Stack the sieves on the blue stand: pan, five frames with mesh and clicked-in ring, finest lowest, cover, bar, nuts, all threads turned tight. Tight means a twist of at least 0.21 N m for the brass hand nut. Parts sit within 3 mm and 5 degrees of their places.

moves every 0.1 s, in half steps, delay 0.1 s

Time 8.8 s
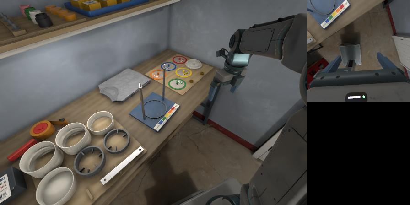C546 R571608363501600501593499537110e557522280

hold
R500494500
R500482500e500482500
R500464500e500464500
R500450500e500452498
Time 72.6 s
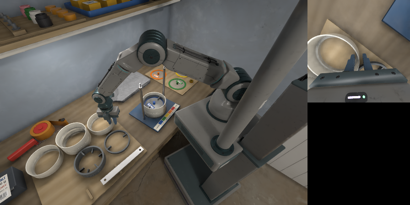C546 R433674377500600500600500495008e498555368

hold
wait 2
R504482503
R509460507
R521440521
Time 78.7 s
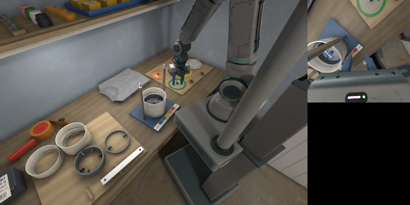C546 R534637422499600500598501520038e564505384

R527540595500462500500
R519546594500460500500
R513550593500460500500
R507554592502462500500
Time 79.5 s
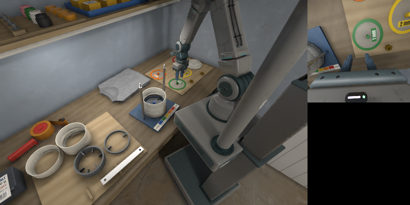C546 R542656460500600499574500568038e559521419

R502558557500480500500
R501554538500486500500
R501542520
R501528508
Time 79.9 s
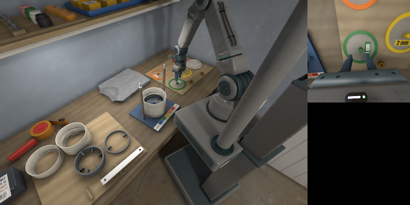C546 R543668472500600499562500578038e558532432

hold
hold
R500500500
hold
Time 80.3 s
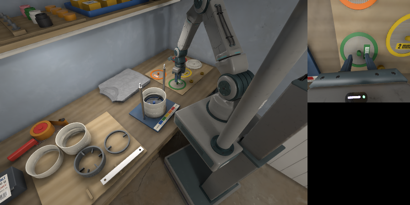C546 R543671473500600500562500579038e558535435

hold
R500510502
R500522502
R500528502
R500522502
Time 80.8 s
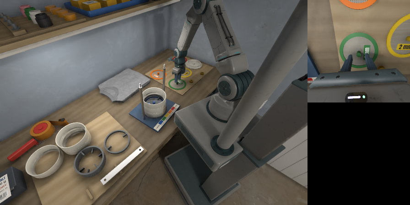C546 R543674474500600500562500578038e557537436

R500518500
R500516500
R500514500
R500508500
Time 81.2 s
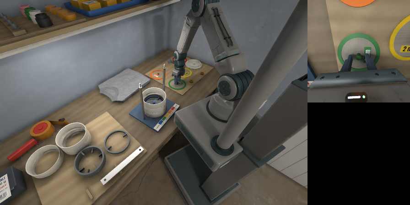C546 R543678474500600500562500578038e557540438

hold
R500500500500500500462
hold
hold
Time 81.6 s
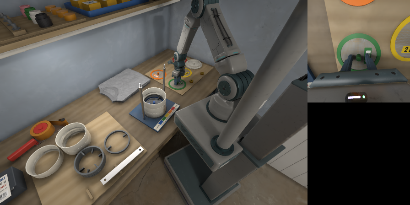C546 R543679474500600500562500578030e556540439

hold
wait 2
R501482494
R500462488
R498442467
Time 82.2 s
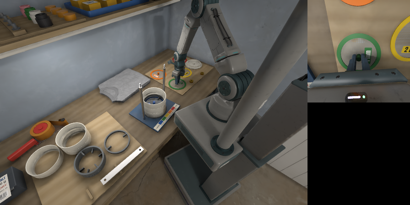C546 R543678473500600500562500578015e556540438

R499434447
R498428431
R497428421
R496428415
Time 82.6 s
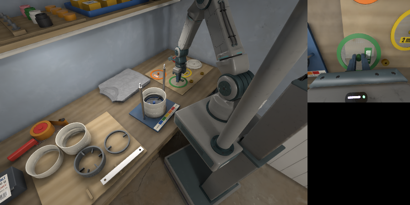C546 R543665464500600500562500578015e558528427

R496428411
R496430411
R495434408
R489438408
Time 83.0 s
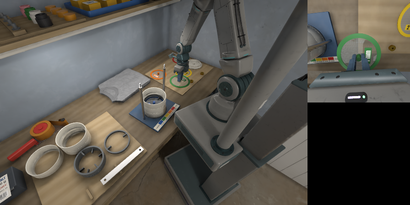C546 R542651447500600500562500578015e561514409

R485442407
R477446406
R467450406
R456456407500498500500
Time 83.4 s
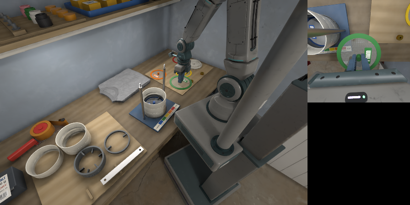C546 R538639428500600500562500578015e567506390

R446462412
R432472420
R417480432
R403498456
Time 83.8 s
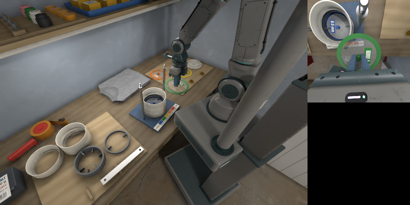C546 R528631410500600501562499579015e571503377

R396514481
R398530506
R409538518500500500500
R428544522
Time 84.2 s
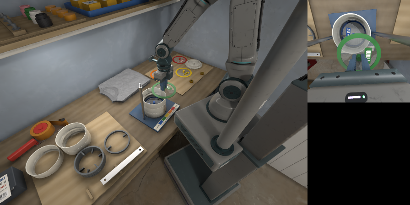C546 R508632404500600500561500579015e559506382

R447546521
R470540514
R485532508
hold
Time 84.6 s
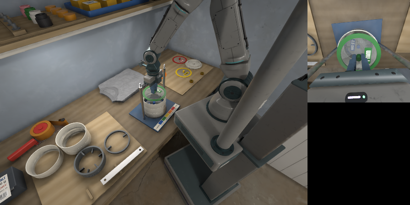C546 R496641408501600500562500579015e546512390

R500506502
hold
hold
R500502500
R500506498
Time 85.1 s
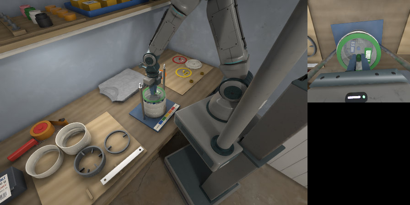C546 R496644409500600500562500579015e544513391

R500510498
R500512500
R500514500
R500512500
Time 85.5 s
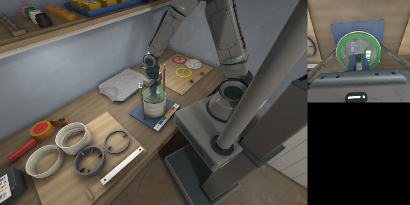C546 R496645408500600500562500579015e543514391

R500512498
R500512500
R500512500
R500512500
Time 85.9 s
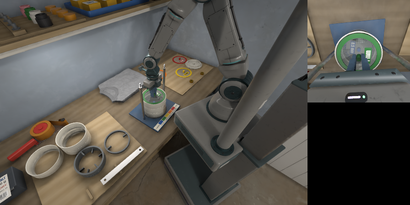C546 R496648408500600500562500579015e541515392

R502512500
R502512500
R500512500
R500512500
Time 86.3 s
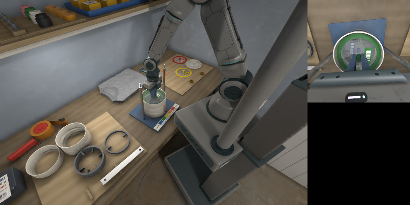C546 R496651408500600500562500579015e539517393

R500512500
R500512500
R500510500
R500510500
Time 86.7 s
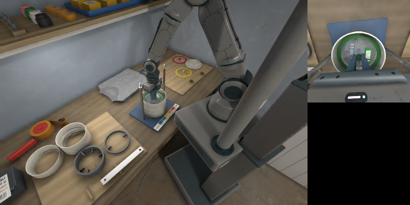C546 R496653408500600500561500579015e537518394

R500512500
R502512500
hold
hold
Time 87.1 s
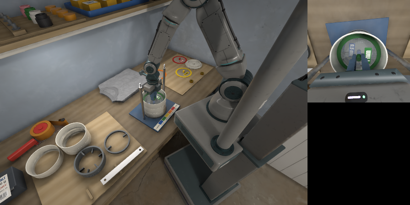C546 R496656408500600500561500579015e535519394

hold
R500500500500500500515
hold
hold
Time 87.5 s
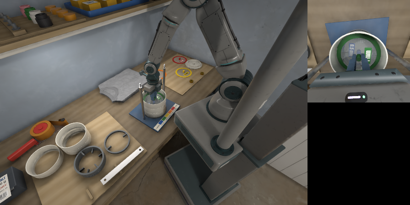C546 R496656408500600500562500579016e535519395

hold
R500498500
R500484500
R500464500
R505440493500498500500
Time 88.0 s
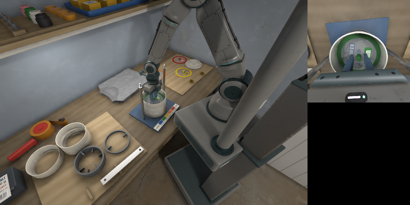C546 R496655408500600500562500579030e536519394

R511424481500496500500
R518420456500488500500
R524426431500480500518
R519440410500472500500
